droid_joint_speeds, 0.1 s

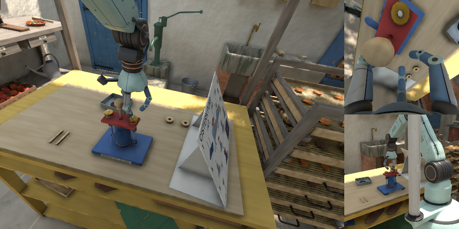R joints 2 29 97 1 49 -2, 513 -13 185, -1 1 -100, 100 -2 -1, 40, tips 0 -28 147, 24 13 146, -24 14 147. Torso joints 314. Base. Camera 85 -206 547, 77 10 -63, 21 -97 11

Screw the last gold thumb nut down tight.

[0.07, -0.05, 0.09, -0.02, -0.04, -0.06, 0.73, 0.000, 0.000, 0.000, 0.000, 0.000, 0.000, 0.000, 0.000, 0.000, 0.000, 0.001, -0.004, -0.01]
